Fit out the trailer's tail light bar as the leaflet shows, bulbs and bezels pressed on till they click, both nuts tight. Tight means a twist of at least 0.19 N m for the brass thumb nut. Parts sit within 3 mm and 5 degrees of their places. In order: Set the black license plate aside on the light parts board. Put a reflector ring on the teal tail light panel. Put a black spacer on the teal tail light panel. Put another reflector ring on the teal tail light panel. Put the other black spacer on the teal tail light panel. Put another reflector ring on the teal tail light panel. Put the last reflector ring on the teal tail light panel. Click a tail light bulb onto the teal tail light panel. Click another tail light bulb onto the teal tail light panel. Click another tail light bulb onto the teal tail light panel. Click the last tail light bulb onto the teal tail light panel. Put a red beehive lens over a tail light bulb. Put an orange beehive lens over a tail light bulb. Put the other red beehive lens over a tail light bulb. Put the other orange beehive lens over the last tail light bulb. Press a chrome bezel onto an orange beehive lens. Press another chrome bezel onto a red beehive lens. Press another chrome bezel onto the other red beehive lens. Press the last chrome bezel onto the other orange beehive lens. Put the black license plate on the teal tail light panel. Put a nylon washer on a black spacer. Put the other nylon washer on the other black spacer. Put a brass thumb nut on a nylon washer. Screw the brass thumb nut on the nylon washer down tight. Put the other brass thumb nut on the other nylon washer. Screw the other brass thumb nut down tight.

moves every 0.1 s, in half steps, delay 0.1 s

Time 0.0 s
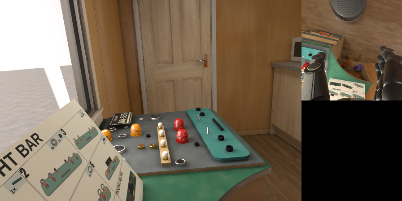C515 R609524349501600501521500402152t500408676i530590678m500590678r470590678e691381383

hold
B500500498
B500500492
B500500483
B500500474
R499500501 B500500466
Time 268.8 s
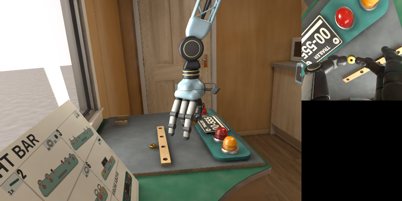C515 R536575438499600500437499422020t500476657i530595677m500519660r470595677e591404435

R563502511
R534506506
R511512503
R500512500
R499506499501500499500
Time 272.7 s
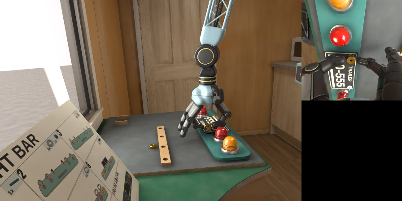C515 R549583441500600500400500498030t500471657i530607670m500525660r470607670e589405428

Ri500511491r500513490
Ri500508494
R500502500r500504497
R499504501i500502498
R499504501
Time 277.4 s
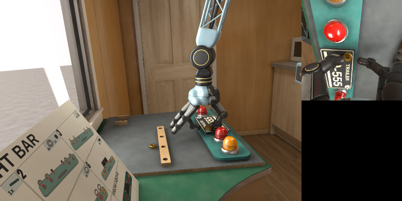C515 R547583442500600500400500498033t500469659i530625657m500525660r470624657e587407430

R518502466t500505499e508494473
R544500497t500505499e514488500
R538498525e511490523
R511500540t500501500e502498531
R502502545t500499500m500498500e498502532
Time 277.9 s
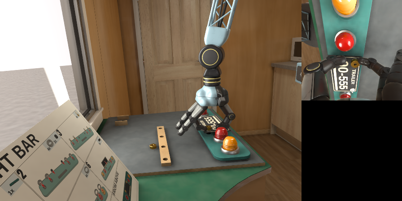C515 R552583439500600500400500498032t500473658i530625657m500529660r470624657e589405426

R503500547t500499500
R478498532m500495499
R452500510m500497499
R462502481m500499500
R492500460m500501500
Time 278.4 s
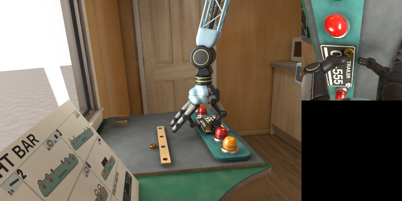C515 R546584446500600500400500498029t500472658i530625657m500525660r470624657e587406431

R502498448
R497500445
R516502465t500505498
R545500495t500505498
R539498523t500503499
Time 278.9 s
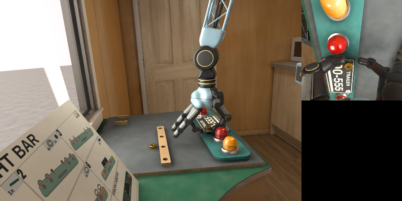C515 R549584436500600500400500498031t500471658i530625657m500526660r470624657e588406424

R511500540t500501500
R501502547t500500501
R503502547m500496499
R480500531m500495499
R452500510m500497500
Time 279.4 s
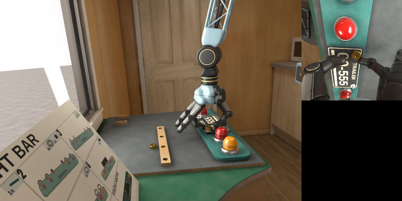C515 R552584446500600500400500498031t500473658i530625657m500526660r470624657e589405432

R462500481m500499500
R492500460m500501500
R502498448
R497500445t500502499
R516500465t500504498
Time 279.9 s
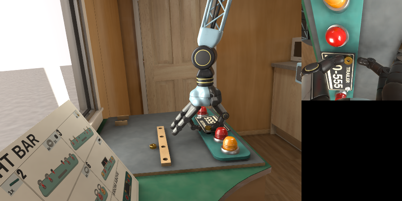C515 R547584439500600500400500498034t500468660i530625657m500525660r470624657e587407428

R544500497t500505497
R538498525t500502499
R512500538
R502502545
R505502545m500496499
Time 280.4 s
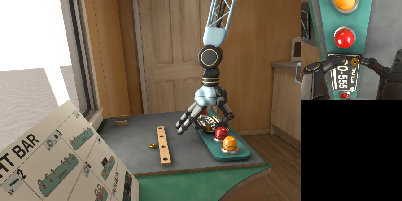C515 R552584441500600500400500498033t500473658i530625657m500529661r470624657e589405429

R494500525m500495499
R477500502m500497499
R479500478m500499500e492506474
R492500472m500501500e498502469
R500500480
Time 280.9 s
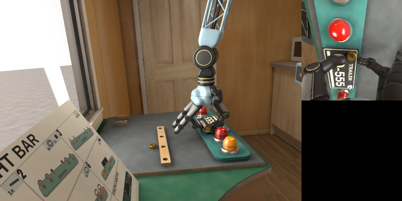C515 R549584443500600500400500498029t500473658i530625657m500525660r470624657e588406431

R502500493
hold
hold
R500500514
R497500528
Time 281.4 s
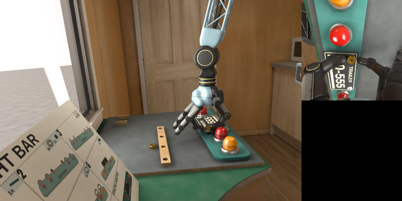C515 R550584442500600500400500498030t500473658i530625657m500526660r470624657e588406428

R484500527
R473498509
R485500481
R502500459
R501500443t500501500
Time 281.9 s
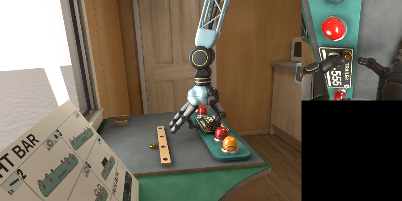C515 R547584443500600500400500498033t500470658i530625657m500526660r470624657e587407429

R495500443
R516502468t500504499
R547500497t500504499
R539498523t500501500
R512500538
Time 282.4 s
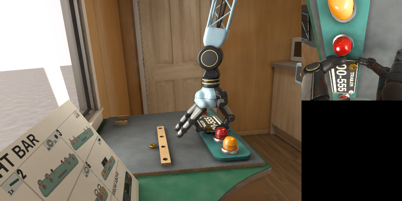C515 R553584436500600500400500498030t500472658i530625657m500526660r470624657e589405424

R499502545
R502502548
R481500532m500495499
R453500509
R461500482m500499500
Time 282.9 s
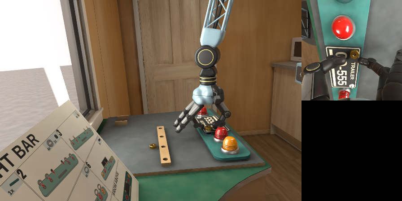C515 R550584446500600500400500498030t500472658i530625657m500526660r470624657e588406432

R492500460
R501500446
R495500443t500504498
R518500466
R547500497t500504498
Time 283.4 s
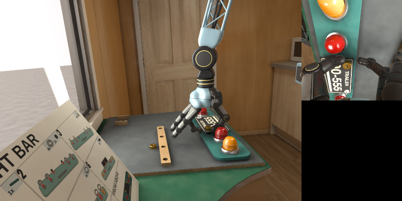C515 R547584435500600500400500498031t500471658i530625657m500525660r470624657e587407425

R539498523t500501500
R512500538
R501502547
R502502548m500497499
R480500534
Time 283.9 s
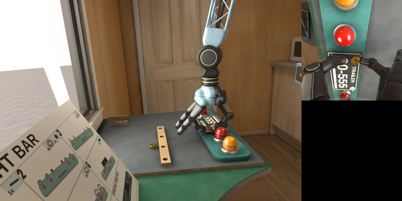C515 R552584443500600500400500498033t500473658i530625657m500529661r470624657e589405430

R452500510m500495498e483514491
R462500481m500499499e488510473
R491500459e498500466
R500498445m500501501e502498462
R494500445e502500459
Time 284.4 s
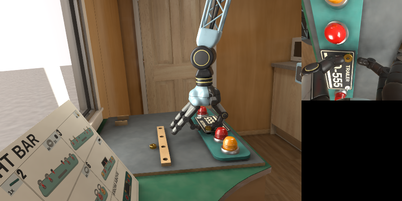C515 R547584441500600500400500498033t500469659i530625657m500525659r470624657e587407429

R518502466t500505498e509494478
R550500497e515488505
R541498525t500501500e511490526
R511500540e501498533
R499502545m500499499e497502534
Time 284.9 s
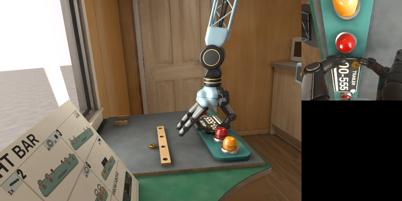C515 R553584438500600500400500498032t500473658i530625657m500528661r470624657e589405426

R503502547e498502532
R480500534m500495498e491508517
R452500510e483514497
R461500482m500499500e488508479
R492500460
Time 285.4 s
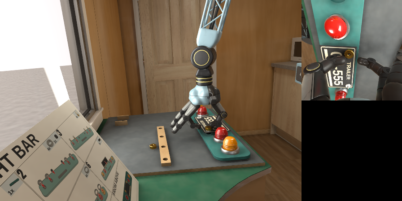C515 R546584445500600500400500498030t500472658i530625657m500525660r470624657e587407431

R500500445
R495502443
R518500466t500505498
R550500497t500504498
R539498523t500501499
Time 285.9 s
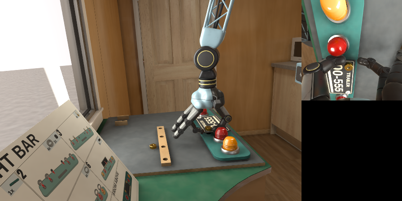C515 R550584435500600500400500498030t500472658i530625657m500525660r470624657e588406424

R511500540
R499502545
R502502548
R481500535
R453500512m500495498
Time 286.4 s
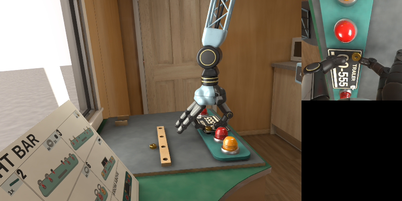C515 R552584445500600500400500498031t500473657i530625657m500527661r470624657e589405431

R461500482m500499499
R491500459
R502498445
R495500441t500502500m500501501
R504500463
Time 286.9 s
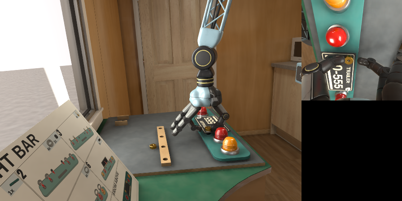C515 R547584437500600500400500498032t500470658i530625657m500525660r470624657e587407425

R520500498t500504499
R522500526t500501500
R509500536
R501500524
hold
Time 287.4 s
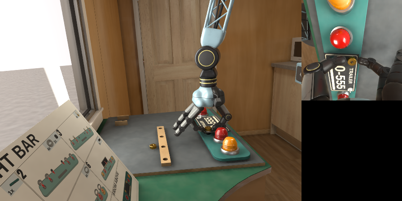C515 R550584440500600500400500498030t500472658i530625657m500526660r470624657e588406428

hold
hold
hold
hold
R497500500500468500500
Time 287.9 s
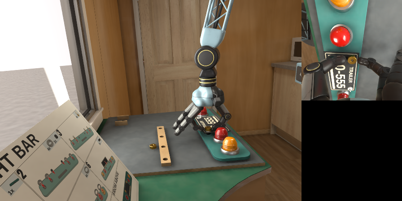C515 R550584441500600500400500498030t500472658i530625657m500526660r470624657e588406428

R496500501500432500500
R497500503500406500500
R500500500500396500500t500501500m500498500
R500500500500406500500t500505500m500494500e504498530
R500498500500426500500t500508500m500491500
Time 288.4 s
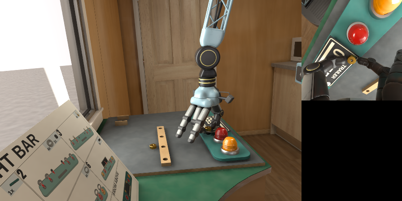C515 R549584441500600500426500433029t500473658i530625657m500525660r470624657e588406436

R500498500500458500500t500511500m500489500
Rt500500499i500499501m500497498
Rt500505495i500496504m500488492r500495504
R501502499500506500500t500510492i500493506m500479486r500493506
R500500500500524500500t500514491i500491507m500476484r500492506
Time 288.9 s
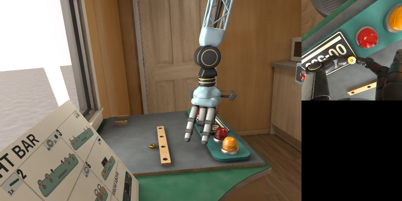C515 R549584440500600500446500416019t500477658i530623658m500520660r470622659e589406439

R501498501500546500500i500490507m500477486r500492506
R500498500500566500500t500515492i500493505m500475486r500492506
R501498501500576500500t500515493r500492505
R501498501500568500500i500501499m500476487r500492505
R500498500500554500500i500502499r500492505
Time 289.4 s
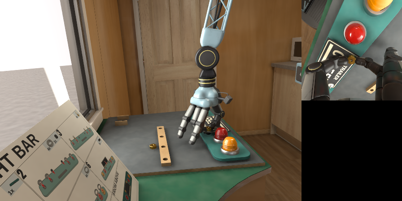C515 R549584441500600500412500453016t500479657i530606672m500518659r470610668e588406434

R500498500500530500500r500492505
Rm500476486r500492505
R499498501500502500500r500492504
hold
hold
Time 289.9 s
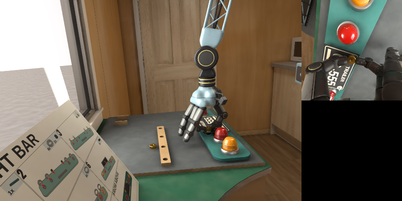C515 R549584441500600500405500470016t500478657i530607671m500518659r470598675e588406432

R500498500500524500500t500515492r500497501
R500498500500548500500
R500498500500554500500
R500498500500548500500
R499500501500530500500
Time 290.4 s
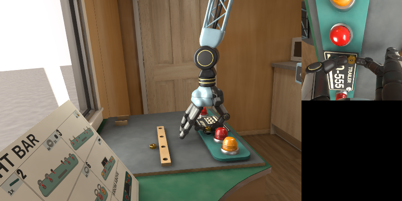C515 R549584441500600500400500499017t500478657i530607671m500518659r470594676e588406429

R499500501500512500500
hold
hold
R499498499500524500500
R499498501500548500500
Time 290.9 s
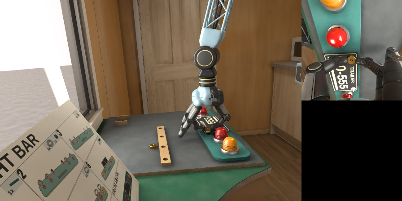C515 R549584441500600500400500509017t500478657i530607671m500518659r470594676e588406428

R499500499500554500500
R497500494500548500500
R496498493500530500500m500479488
hold
hold
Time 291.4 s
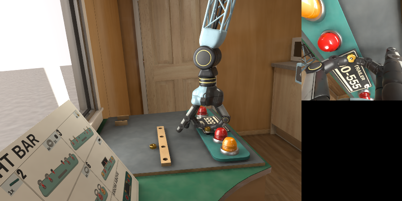C515 R550584442499600500411500545014t500479657i530607671m500516659r470594676e587406424

hold
Rt500511494m500484491
Rt500504498i500501500m500494497
Rt500499500m500499500
Rm500501500
hold
Rt500500499i500499501
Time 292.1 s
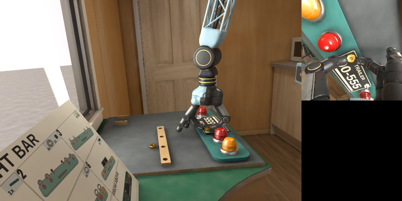C515 R549584442499600500411499545018t500476658i530607671m500517659r470594676e588406424

Rt500498499i500500501m500502499
Rt500495500i500505497m500507500r500510495
Rt500494500i500509494m500509500r500517491
Ri500511492m500506501r500517491
Rt500499500i500507495m500502501r500516489
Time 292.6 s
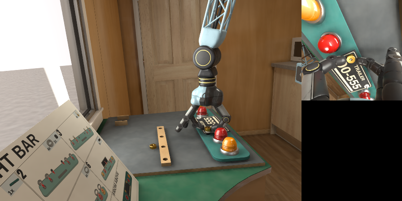C515 R549584441499600500411499545028t500472658i530611669m500524659r470603672e588406423

Rt500501501i500508493r500514490
Rt500502500i500506495r500511491
Ri500505496r500507494
R500500500500496500500t500501500i500505496
R501500499500474500500i500504496r500505496
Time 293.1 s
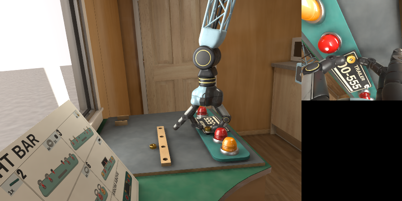C515 R549584441500600500411500545031t500472658i530621661m500526660r470621660e588407423

R501500496501448499500r500505496
R500500497501428499500i500503497
R500500497500418500500i500505496
R500498500500426500500i500503497e502496528
R501498501500442500500i500503497
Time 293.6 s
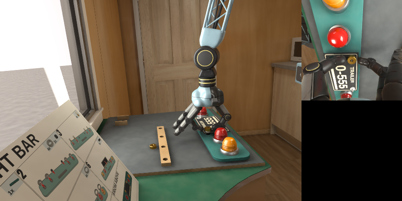C515 R549584440500600500400500498031t500472658i530622659m500526660r470624658e588406428

R500500500500468500500i500501499
hold
hold
hold
hold
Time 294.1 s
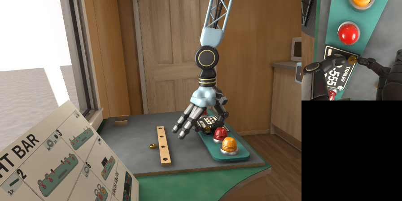C515 R549584440500600500404500471031t500472658i530625656m500526660r470624657e588406431

hold
R497500500t500503500m500497500
R496500499t500507500m500493500
Rt500510500m500490500
Rt500511500m500490500
Rt500501498i500497502m500495497r500499501
